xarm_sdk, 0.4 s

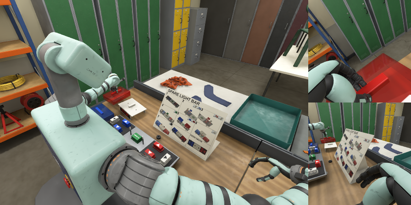R 440 -451 215, -46 54 -71, 76 64 0, 49, tips 12 8 105, 18 70 106, 3 70 105. L 519 631 114, 28 1 -96, 2 -100 0, 13, tips 13 -26 105, 18 -51 105, 4 -51 106. Base. Camera -92 -409 806, 59 57 -57, 69 -72 -1
right.set_servo_cartesian([440.4, -451.0, 215.0, -179.8, -44.8, 130.0])
right.set_gripper_position(515)
right.move_thumb(12.4, 8.5, 104.6)
right.move_index(17.8, 69.9, 105.5)
right.move_middle(3.1, 69.8, 105.1)
left.set_servo_cartesian([519.3, 631.4, 113.6, -179.7, -16.2, 1.2])
left.set_gripper_position(136)
left.move_thumb(13.0, -25.5, 104.6)
left.move_index(17.7, -51.0, 105.1)
left.move_middle(3.8, -50.9, 105.8)
base.move(0.0, 0.0, 0.0)

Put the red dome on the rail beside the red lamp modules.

right.set_servo_cartesian([439.9, -451.4, 214.9, -179.9, -44.8, 130.0])
right.set_gripper_position(518)
right.move_thumb(12.5, 8.5, 104.7)
right.move_index(17.8, 70.0, 105.5)
right.move_middle(3.2, 69.9, 105.0)
left.set_servo_cartesian([506.1, 589.0, 185.7, -179.6, -16.2, -4.6])
left.set_gripper_position(0)
left.move_thumb(14.5, -43.5, 98.3)
left.move_index(16.8, -41.6, 101.5)
left.move_middle(3.7, -43.6, 102.5)
base.move(-0.1, -0.2, 0.0)
